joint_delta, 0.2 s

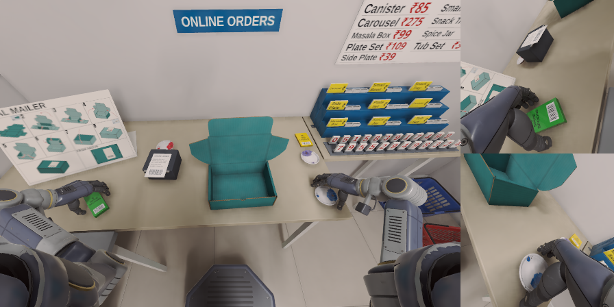R joints 95 29 -65 96 59 -85 -54, 401 -375 867, 1 1 -100, 83 56 1, 96, tips 15 -11 123, 21 105 125, 4 105 125, -13 106 121, -28 104 103. L joints 61 29 1 79 39 -103 -86, 374 510 868, 7 8 -99, -84 55 -2, 75, tips 14 -2 124, 21 -92 125, 4 -91 125, -13 -92 122, -28 -94 108. Torso joints 614. Base. Head 0 50. Camera 109 0 1471, 64 0 -77, 0 -100 0

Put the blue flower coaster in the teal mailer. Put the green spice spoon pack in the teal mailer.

R501497498499497502498500t500500500i500500500m500500500r500500500l500500500 L500497500500500504496499t500500500i500500500m500500500r500500500l500500500 B500500500
